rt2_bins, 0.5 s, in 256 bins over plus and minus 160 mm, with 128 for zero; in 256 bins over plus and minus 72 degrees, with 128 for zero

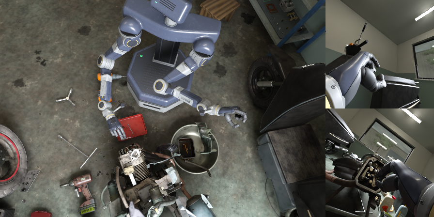R 591 -114 320, 61 56 -56, 41 38 83, 2, tips 15 39 124, 25 57 126, 6 53 125, -10 43 56, -22 41 51. L 453 483 677, 66 75 4, 41 -31 -86, 12, tips 18 -28 106, 17 -66 108, 6 -43 74, -10 -40 66, -22 -39 60. Base. Camera 881 62 1641, -38 1 -92, -24 97 11

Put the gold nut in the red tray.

0 97 126 51 108 152 132 255 129 129 127 128 128 128 128 128 128 128 128 128 128 128 128 128 128 128 128 128 128 221 128 128 128 128 128 128 128 128 128 128 128 128 128 128 128 128 128 128
